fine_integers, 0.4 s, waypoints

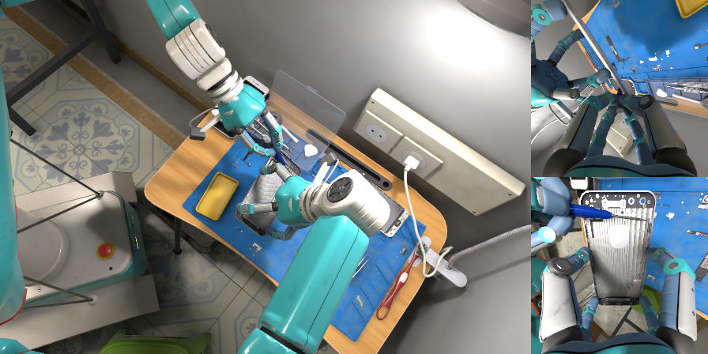R 571 -143 130, -39 41 -82, -13 -91 -40, 96, tips 0 -55 124, 53 0 124, 0 54 123, -56 0 124. L 603 -53 162, 43 -58 -69, -63 36 -69, 4, tips 0 8 123, 9 0 123, 0 -9 123, -10 0 124. Base. Camera 474 -329 785, 15 33 -93, 95 -30 5
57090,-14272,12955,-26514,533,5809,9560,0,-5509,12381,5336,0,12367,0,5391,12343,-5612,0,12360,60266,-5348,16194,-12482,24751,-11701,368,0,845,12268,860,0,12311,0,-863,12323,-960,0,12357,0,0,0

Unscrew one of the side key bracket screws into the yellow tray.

57083,-14246,12988,-26503,509,5802,8061,0,-3928,12364,2636,0,12064,0,2493,12041,-2719,0,12156,60294,-5484,16105,-14692,24169,-11982,0,0,31,11762,-339,300,11606,0,274,11613,352,300,11648,1,-1,4
